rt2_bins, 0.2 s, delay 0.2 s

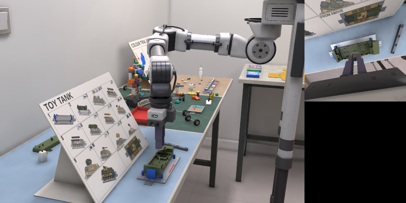R 492 409 85, 0 0 -100, 3 -100 0, 12. Base. Camera 167 1378 520, 33 -90 -28, -94 -34 1

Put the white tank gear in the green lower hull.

0 128 128 127 128 128 128 233 128 128 128
